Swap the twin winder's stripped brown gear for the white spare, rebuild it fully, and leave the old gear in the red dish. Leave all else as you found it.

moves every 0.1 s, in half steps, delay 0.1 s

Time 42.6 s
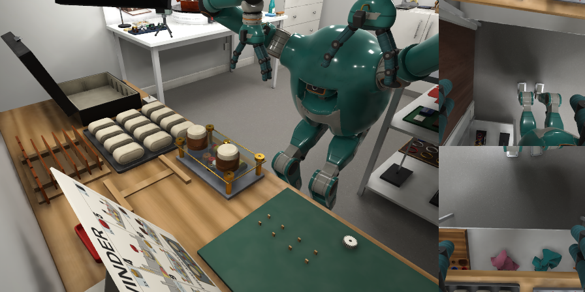C535 R527585479499600500569501428126t500425646i512574647m488574647e495543545 L579557404499600500431500573126t500575645i512426647m488426647e644534403

hold
R500494500e494506494 L501494501e503492503
R501482501e489514486 L501482501e504478507
R501468501e487510479 L501466501e504464510
R500454500e491502477 L501452501499500501500e501456510
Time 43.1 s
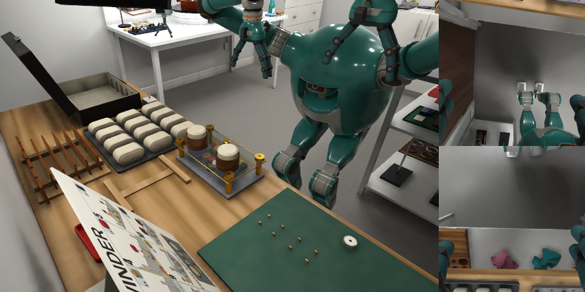C535 R527582479499600500569501428126t500425646i512574647m488574647e494544543 L579554404499600500431500573126t500575645i512426647m488426647e645532404

R500448500e494494477 L501446501e499454510
R500454500e497488483 L500454500e499458507
R499458501e499482487 L499458499e499458507
R500460500e500480489 L499460499e500458506
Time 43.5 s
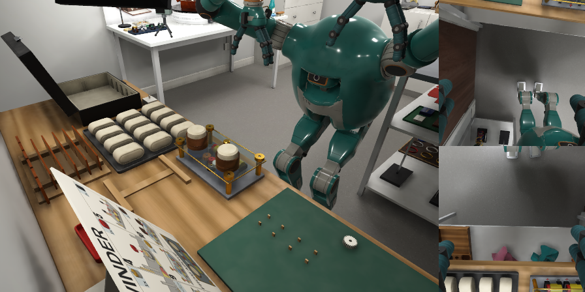C535 R527572479499600500569500428126t500425646i512574647m488574647e493543539 L580543404499600499431500573126t500575645i512426647m488426647e645523406

R500458500499500501500e501478487 L500456500e500458506
R500458500e501478487 L500458500e500458506
R500458500500500500500e503478489 L500458500e500458506
R499466499e503474494 L499466499e501460504
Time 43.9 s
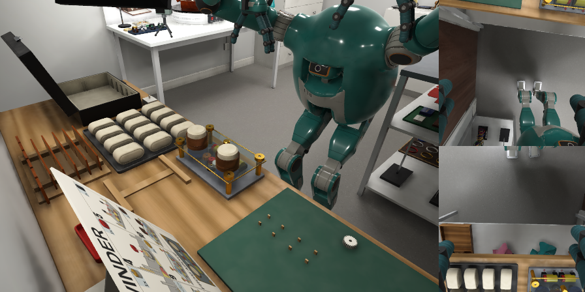C535 R527562479498600499569500428126t500425646i512574647m488574647e493539536 L580534404499600499431500573126t500575645i512426647m488426647e645514407

R499482499501500499500e501474501 L497482497e503468500
R499496499 L497498497501500499500
hold
hold
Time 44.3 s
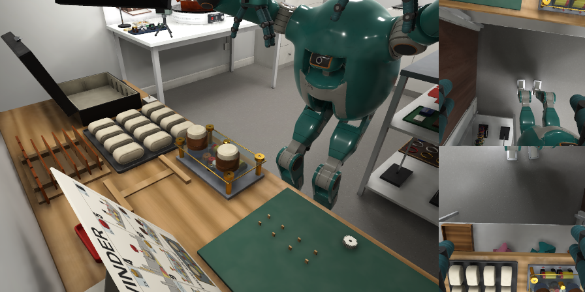C535 R527559479499600500569500428126t500425646i512574647m488574647e493534536 L579531404500600500431500573126t500575645i512426647m488426647e645507407

hold
hold
hold
R500500500
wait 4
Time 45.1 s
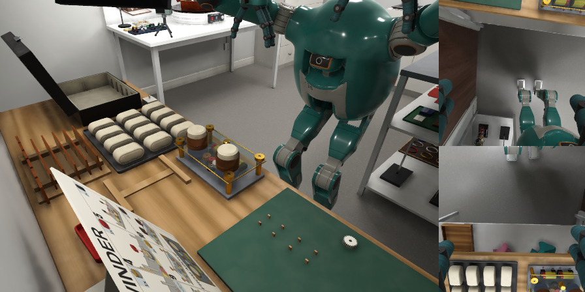C535 R527559479499600500569500428126t500425646i512574647m488574647e493534536 L579530404499600500431500573126t500575645i512426647m488426647e645507407

B501499501
B507497504
B517492510
B527487516
B536483522
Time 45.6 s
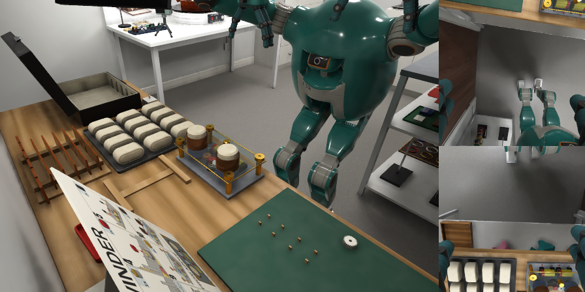C535 R524559476499600500571501429126t500425646i512574647m488574647e490534533 L578530402499600500430500571126t500575645i512426647m488426647e643507406

B544480526
B551477530
B556475533
B560473535
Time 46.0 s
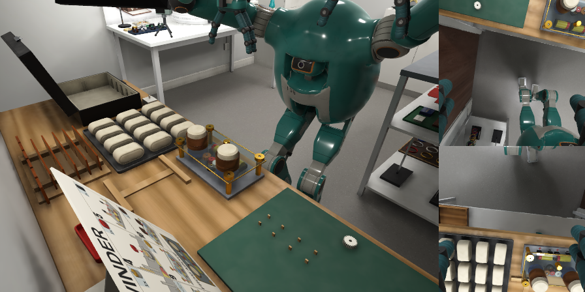C535 R508559460499600500576500435126t500425646i512574647m488574647e471534516 L567530391499600500424500565126t500575645i512426647m488426647e634507401

B561473536
B561473536
B560473535
B556475533
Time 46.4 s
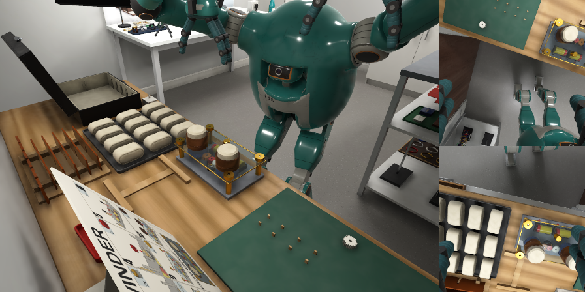C535 R488559438499600500583500444126t500425646i512574647m488574647e446534490 L555530375499600500418500557126t500575645i512426647m488426647e620507393

B551477531
B544480527
B536483522
B527487516
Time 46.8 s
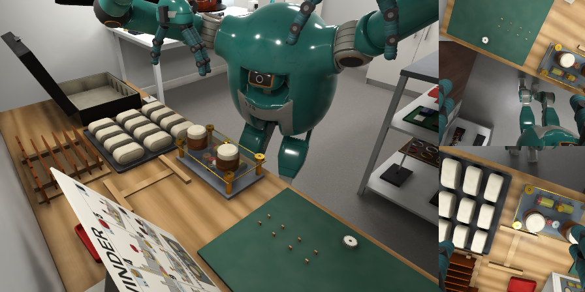C535 R475559418499600500587500451126t500425646i512574647m488574647e428534465 L547530361500600500413500549126t500575645i512426647m488426647e610507385

B518492511
B509496505
hold
hold
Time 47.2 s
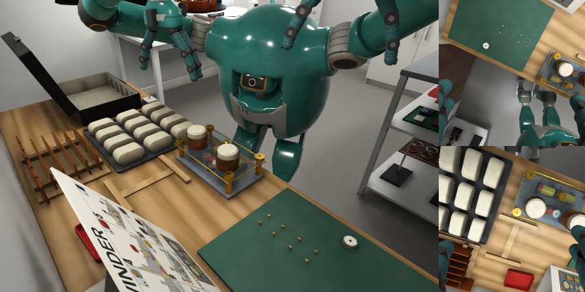C535 R471559411499600500589500454126t500425646i512574647m488574647e421534455 L545530356500600500412500547126t500575645i512426647m488426647e606507381

hold
hold
hold
hold
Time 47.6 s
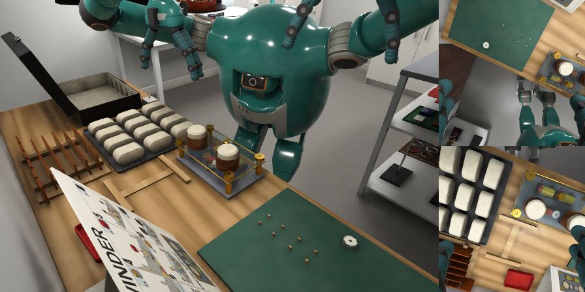C535 R471559412499600499589500454126t500425646i512574647m488574647e421534455 L545530357500600500412500547126t500575645i512426647m488426647e606507381

hold
R506510497500476500500t500506500i500494500m500494500e500486508 L485520510500476500500t500493500i500507500m500507500
R511522494500454500500t500512500i500488500m500488500e497478517 L469544520500452500500t500488500i500512500m500512500
R514530494500444500500i500489500m500489500e503472514 L455566531501444499500t500488500i500512500m500512500
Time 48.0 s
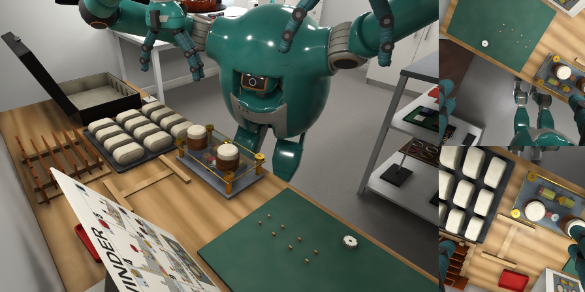C535 R472561411499600500593501464125t500428646i512570647m488570647e421533456 L543533358500600500407500536124t500571646i512430647m488430647e606508381

R518534493500444500500t500510499i500490499m500490499e501480510 L445578536500442500500t500490500i500511500m500511500
R521542490499442499500t500507500i500489500m500489500e503502494 L438588540500442500500t500493500i500511500m500511500
R523548489499444499500t500506500i500489500m500489500e503520483 L435592543500442500500t500495500i500511500m500511500e467512485
R525556489500444500500t500506500i500488500m500488500e505530475 L434594544500442500500t500495500i500511500m500511500e456520479
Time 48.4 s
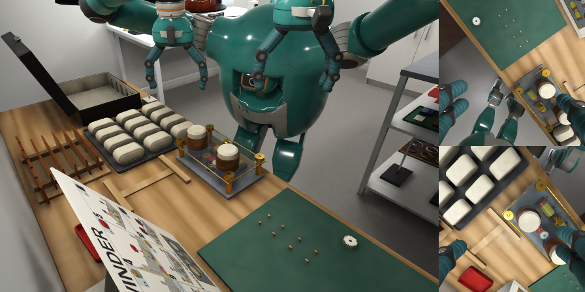C535 R476569410500600499600500506098t500441646i512556647m488556647e422530457 L530550366500600499400500495097t500559646i512445647m488445647e603508380

R527556487500444500500t500506500i500490500m500490500e507532470 L432592543501442501500t500494500i500510500m500510500e450516482
R527554487500444500500t500507500i500496500m500496500e507534473 L435592543501442501500t500493500i500504500m500504500e445508490
R524550490500444500500t500508500i500496500m500496500e506530477 L435590543500444500500t500492500i500504500m500504500
R518546493500452500500t500506500i500500499m500500499 L438588540500452500500i500500499m500500499
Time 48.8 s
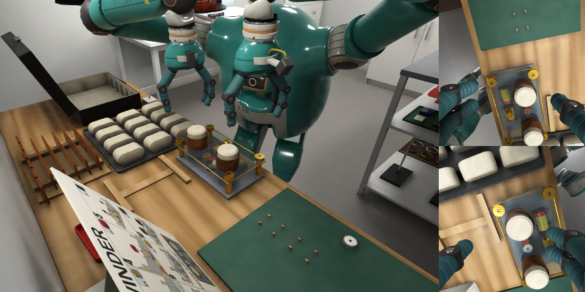C535 R482581407500600500589500546081t500448646i512546647m488546647e423537451 L516571375500600500411500454081t500552646i512454647m488454647e592511376

R514538494500464500500t500508500i500490499m500490499 L444582537499462501500t500491500i500510499m500510499
R510532496500480500500t500500499i500499500m500499500 L459572527500478503500t500500499i500501500m500501500
R506524497t500500499i500498501m500498501 L475554517t500498499
R504514499t500501500i500503501m500503501 L489528506
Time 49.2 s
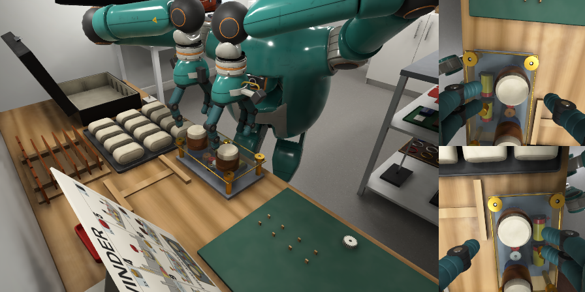C535 R485588406500600500576500565070t500454645i512541646m488541646e424542447 L505587382500600500424500435070t500546646i512459646m488459646e579514375

Rt500502500i500502500m500502500 L497510503500500500500
R500500500
hold
R499502501 L500502500
R500518503 L500514500500502500500
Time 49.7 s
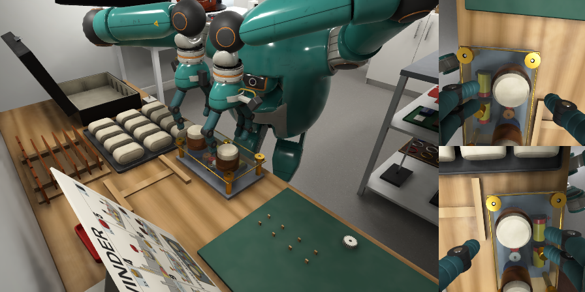C535 R485590406500600500576500565071t500455645i512544647m488544647e424543447 L504590383500600500424500435072t500545645i512456647m488456647e577515375

R501536504 L500532503
R501550501 L500544503500502500500
R500554500t500504500i500496500m500496500 L501548501500502500500t500496501i500504500m500504500
R500546500t500505500i500495500m500495500 L501540501500502500500t500495501i500505500m500505500
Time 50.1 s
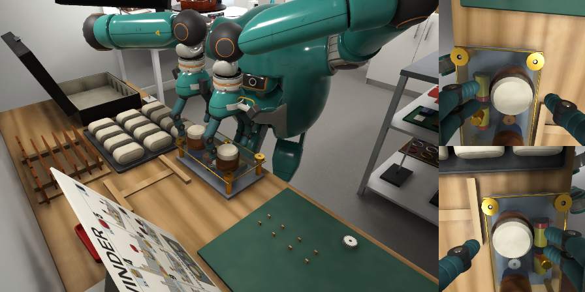C535 R485596406500600500576500565071t500455645i512544647m488544647e423547447 L504595384500600500423500436072t500545645i512456647m488456647e575518374

R500534500t500505500i500495500m500495500 L501528501500502500500t500495500
R500518500t500505500i500495500m500495500 L500514500t500495500i500505500m500505500
Rt500504500 L500506500i500503500m500503500
Rt500517497i500487498m500487498 Lt500483497i500513498m500513498
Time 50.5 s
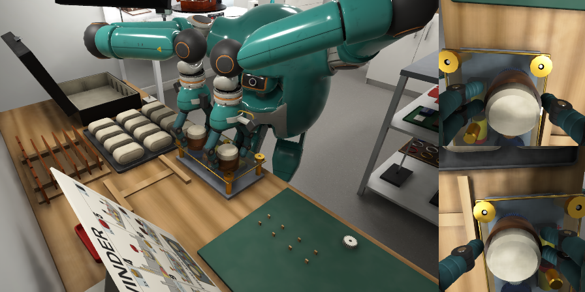C535 R485604406500600500576500565061t500460645i512539647m488539647e423551447 L504602384500600500423500437062t500540646i512461647m488461647e574520372

Rt500505500i500495500m500495500 Lt500495500i500505500m500505500
Rt500499500i500499500m500499500 Lt500501500i500505500m500505500
Rt500515497i500488498m500488498 Lt500488498i500508499m500508499
Rt500531490i500476494m500476494 Lt500471491i500520495m500520495
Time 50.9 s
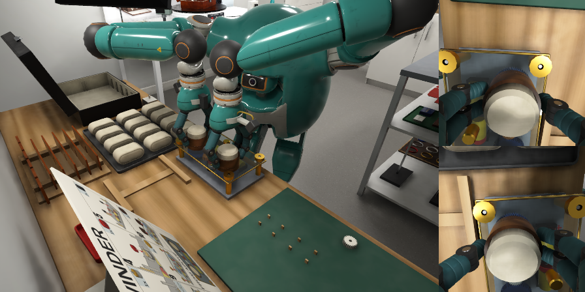C535 R485604406500600500576500565053t500465645i512535647m488535647e423551447 L504602383500600500423500437053t500537646i512466647m488466647e574521372

R500500500t500541483i500468490m500468490 Lt500457482i500529490m500530490
Li500530490
Rt500540483i500467490m500468490 Lt500459482i500531490m500531490
R501504501
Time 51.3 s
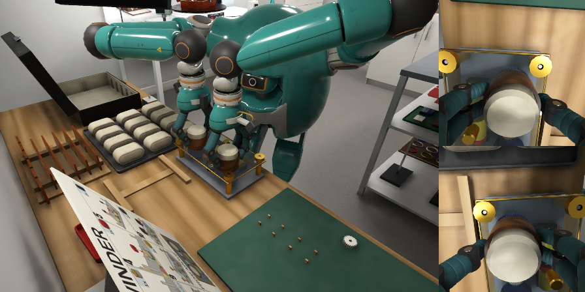C535 R485604406500600500576500565049t500467645i512533646m488533646e423551447 L504602383500600500423500437049t500534645i512468646m488468646e574521372

R501510501 L501498501
R500514500 L501494501
R500518500 L501492501
L501488501e501488507
L501484501
L500482500
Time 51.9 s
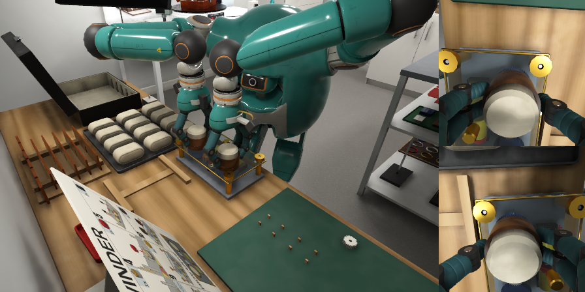C535 R485604406500600500576500565049t500468645i512533646m488533646e422552447 L504601384500600500423500437049t500534645i512468646m488468646e574520373

L500488500
L499488499
L499488499
L499492499
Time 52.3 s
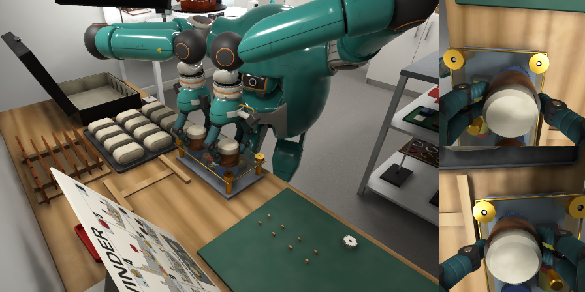C535 R485604406500600500576500565049t500468645i512533646m488533646e422552447 L504598384500600500423500437049t500534645i512468646m488468646e575518373

hold
hold
R501510501 L489498475
R501502501 L477496446
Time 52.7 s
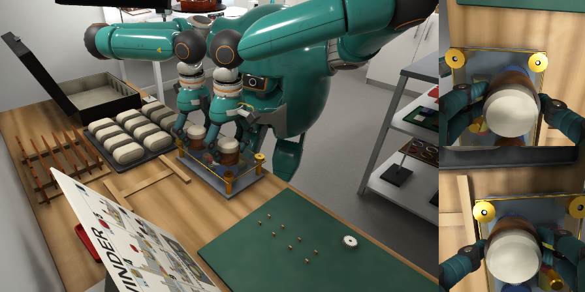C535 R485604406500600500576500565049t500467645i512533646m488533646e422552447 L504597383500600500423500437049t500534645i512468646m488468646e575518374

R501502501 L466498421
L458500406
L453508394497500500500
L453522397e446544498
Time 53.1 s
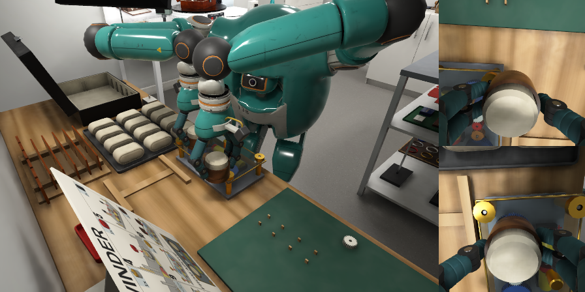C535 R485604406500600500576500565049t500467645i512533646m488533646e423552447 L496597366500600501423501436049t500534645i512468646m488468646e570523372

L464552422e452548497
L480576452499502501500e467550493
L493578479
L499560493
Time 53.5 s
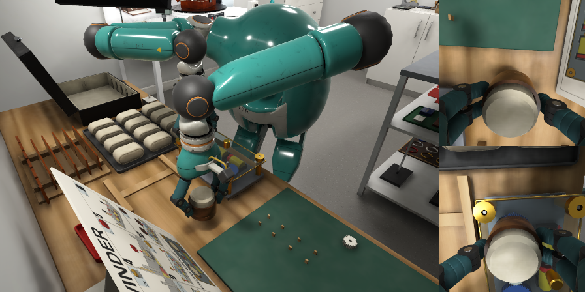C535 R485604406500600500576500565049t500467645i512533646m488533646e423552447 L490609351500600501422501437049t500534645i512468646m488468646e560534371

L500542500
L500526500
hold
L501504501
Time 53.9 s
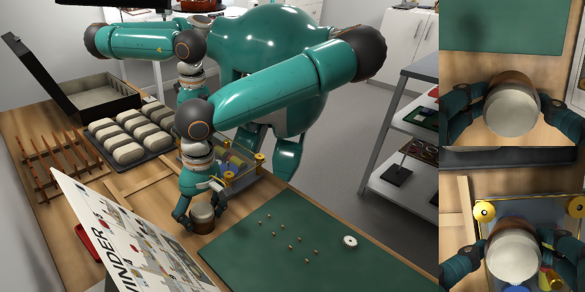C535 R485604406500600500576500565049t500467645i512533646m488533646e423551447 L489617351500600500422500437049t500534645i512468646m488468646e559539370

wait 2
L501502501t500478494i500517496m500517496
L501500501t500499500i500501500m500501500
Lt500501500i500499500m500499500
L500500500t500502500i500498500m500498500
Lt500503500i500496500m500496500
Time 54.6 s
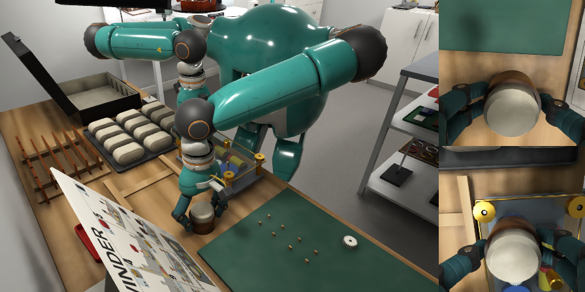C535 R485604406500600500576500565049t500467645i512533646m488533646e423551447 L489617351500600500422500437053t500537645i512466646m488466646e559539370

Lt500507500i500491500m500491500
Lt500509500i500491500m500491500
L500494500t500506500
L500480500m500497500
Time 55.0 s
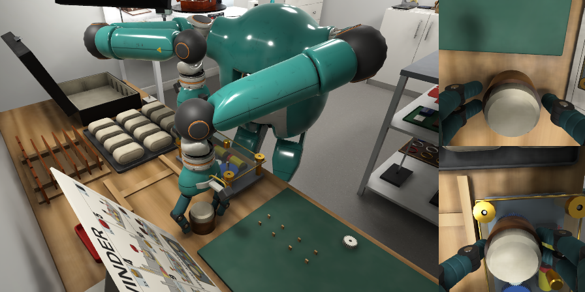C535 R485604406500600500576500565049t500467645i512533646m488533646e423551447 L489617351500600500422500437068t500544645i512458646m488458646e559539370

L500462500t500495500i500505500m500505500
L501444501t500487500i500512500m500512500
L503432508i500512500m500512500
L511434528t500488500i500512500m500512500
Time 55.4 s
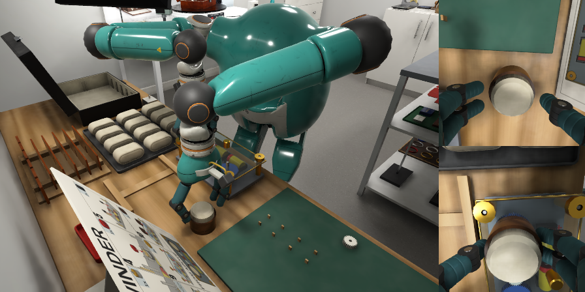C535 R485604406500600500576500565049t500467645i512533646m488533646e423551447 L490607351500600500422500437057t500537645i512464646m488464646e560535370

L522442552t500489500i500512500m500512500
L532462571t500489500i500512500m500512500e538452507
L536482580501498499500t500491498i500507499m500507499e538458507
L537496585t500498500i500502500m500502500e534468505
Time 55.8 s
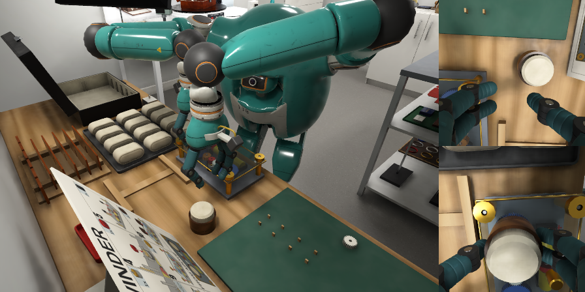C535 R485604406500600500576500565049t500467645i512533646m488533646e423552447 L495597363500600499422499437030t500524645i512477646m488477647e567526372

L537500585t500494499i500505499m500505499e533470507
L539504586t500482493i500515495m500515495
L536504583t500498500i500502500m500502500
L532512573t500488496i500510497m500510497
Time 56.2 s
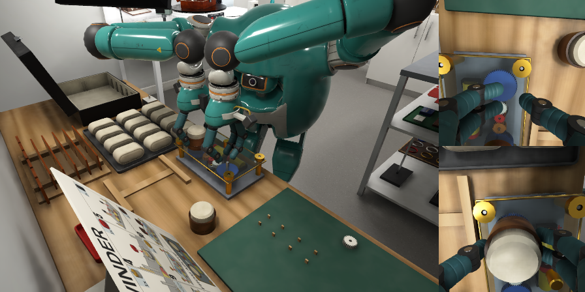C535 R485604406500600500576500565049t500467645i512533646m488533646e423552447 L503597381500600499423499437009t500512642i512486644m488486644e573519373

L527520561t500510504i500493503m500493503
L517530537t500508503
L507534516
L500528503
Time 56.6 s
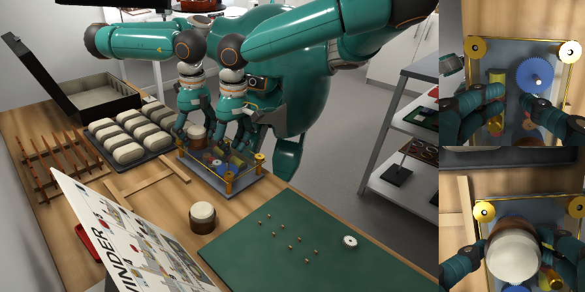C535 R485604406500600500576500565049t500467645i512533646m488533646e423552447 L507602392500600499423499437019t500518644i512482646m488482646e575517374

R501502501 L500518500
R501498501 L500512500
R501494501 L500516500
R501490501 Lt500501501
R501488501
R500484500 Lm500499501
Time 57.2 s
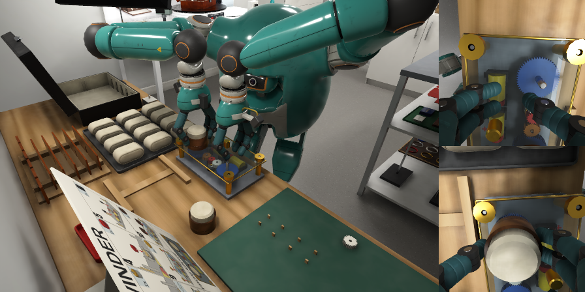C535 R485604406500600500576500565049t500467645i512533646m488533646e423551447 L507605392500600499423499437023t500520645i512480646m488480646e574519373

R500480500
R500482500
R499488499 Lt500502501i500499501
R499492499
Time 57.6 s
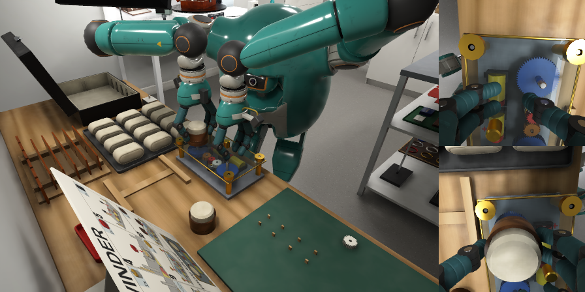C535 R485601407500600500576500565049t500467645i512533646m488533646e423550447 L507605392499600499423499437023t500520645i512480646m488480646e574519373

L500516500501500499500
hold
hold
R483490489e494490509 L500512500t500509501i500493501m500493501
R465482479e492486514 L500508500t500510502i500492502m500492502
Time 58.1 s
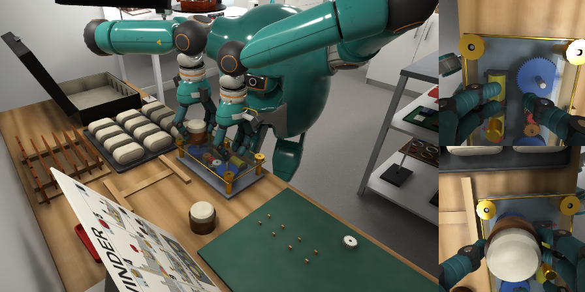C535 R485600407500600500576500565049t500467645i512533646m488533646e423549447 L507605392500600499423499437023t500520645i512480646m488480646e574519373

R439484465e485494521 L500502500t500511502i500491502m500491502
R421492455e480500526 L501496499t500510501i500492501m500492501e503492503
R406498450500502500500e483506523 L501492499t500506501i500494501m500494501
R401498447e486506520 L500486500t500501500i500498500m500498500
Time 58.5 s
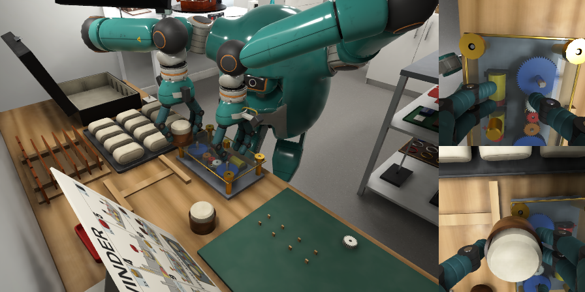C535 R473597400500600500576500565049t500467645i512533646m488533646e420548451 L507604392500600500423500437039t500529646i512474648m488474648e574519373

R399502445e492506511 L501484501t500496499i500502499m500502499
R399498443e497498506 L501480499500504500500t500495499i500504499m500504499
R401502444500500500500 L507484499500520500500t500496499
R401502444 L511482497500544500500
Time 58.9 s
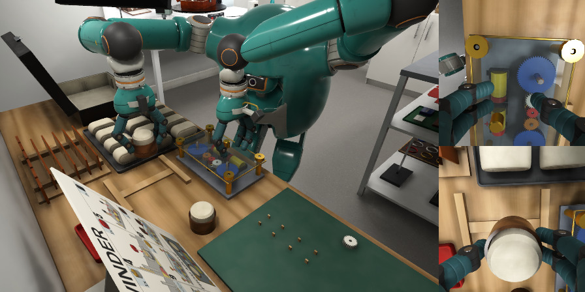C535 R452597388500600500577500564049t500467645i512533646m488533646e418549454 L508601392500600500422500438039t500529646i512473647m488473647e575517374

R402504445499502501500 L517486497501574499500
R402504445 L518488496503598500500t500499500e525516489
R406518447 L521492496501610501500e528516489
R416538451 L524494496501614501500e530518487
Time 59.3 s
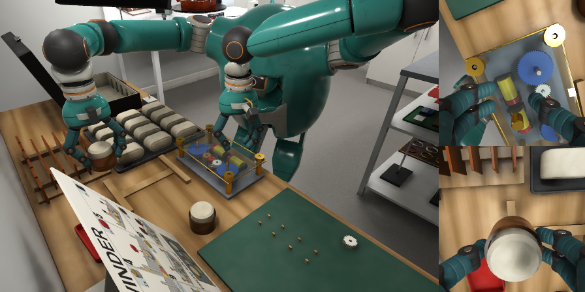C535 R430597376500600501577499563049t500467645i512533646m488533646e421550449 L511598391500600500401500483035t500527645i512475647m488475647e580519372

R445564465499502501500 L525496494500614500500e530520487
R474582483 L523498494501612501500e525522489
R493576493 L520498497503612500500e524520490
R499556499 L520498497501612501500e523518491
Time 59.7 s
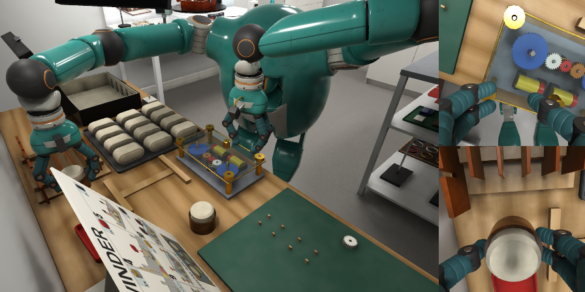C535 R417610369500600501578499563049t500467645i512533646m488533646e426556443 L516597390500600500421500562035t500526645i512475647m488475647e586523370

R503540500 L520502497500614500500e520518491
R501524499 L518500496500612500500e518516493
L516500496501612501500e518520493
R500506500 L514500497501614501500e516522493
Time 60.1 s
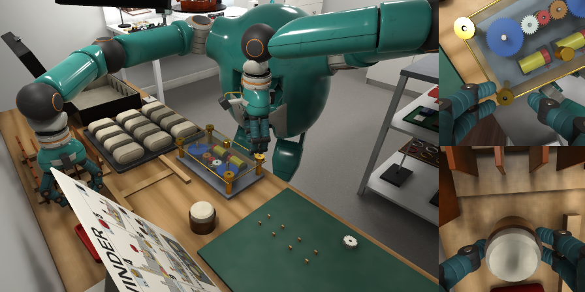C535 R417619369500600500578500563049t500467645i512533646m488533646e425560443 L520596389500600500492500600035t500526645i512475647m488475647e591527368

R500506500 L511502497500614500500e513520493
L511500497500612500500e511518494
L511500497503612500500e510516496
L508500497503606500500e510514496
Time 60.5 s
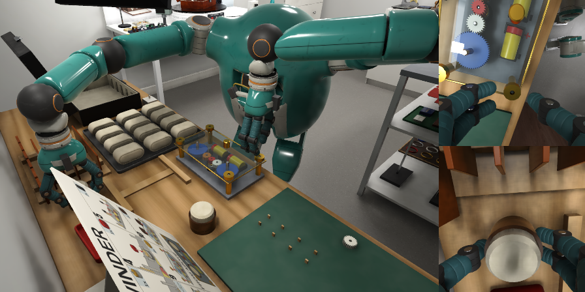C535 R417619369500600500578500563049t500467645i512533646m488533646e425560443 L523596388500600499569501573035t500526645i512475647m488475647e594531366

L504502499500566500500e503510497
L500500500500524500500
hold
hold
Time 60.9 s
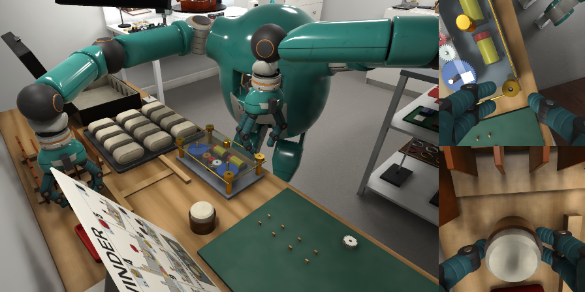C535 R417619369500600500578500563049t500467645i512533646m488533646e425560443 L524596388500600500595500530035t500526645i512475647m488475647e595533366

R500504500t500531489i500475493m500475494 L500502500500500500500
R500502500t500511498i500491499m500491499
Rt500499500i500501500m500501500
R500500500t500498500i500502500m500502500
Rt500497500i500503500m500503500
Rt500497500i500504500m500504500
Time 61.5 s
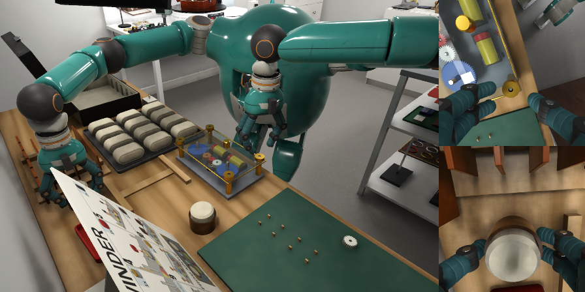C535 R417619369500600500578500563054t500465645i512536647m488536647e425560443 L524596388500600500595500530035t500526645i512475647m488475647e595533366

Rt500490500i500509500m500509500
R500496500t500491500i500507500m500507500
R500480500t500494500
R500460500500504500500t500506500i500495500m500495500
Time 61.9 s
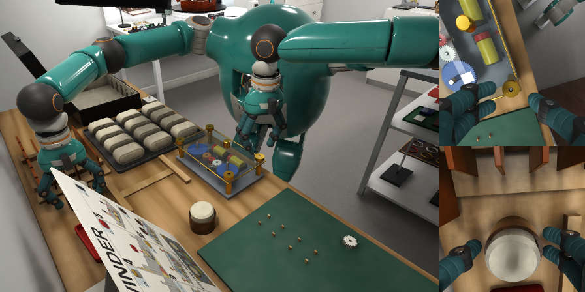C535 R417618369500600500578500563070t500456645i512543647m488543647e425560443 L524596388500600500595500530035t500526645i512475647m488475647e595533366

R501442501500522500500t500513500i500488500m500488500
R504430501501546499500i500488500m500488500
R518428513501572499500t500512500i500488500m500488500e494460511
R536434524501592499500t500505499i500496499m500496499e483462526
